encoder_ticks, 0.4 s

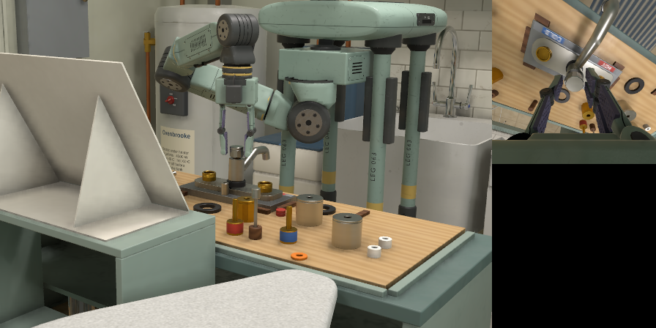R joints 60 107 -61 120 -60 105 -139, 577 29 127, 0 0 -100, -46 89 0, 39. Torso joints 573. Camera 1732 893 412, -79 -57 -22, -59 81 2
2733,3267,1353,3413,1369,3239,462,39,573

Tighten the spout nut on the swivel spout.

2733,3267,1354,3412,1369,3240,461,18,573
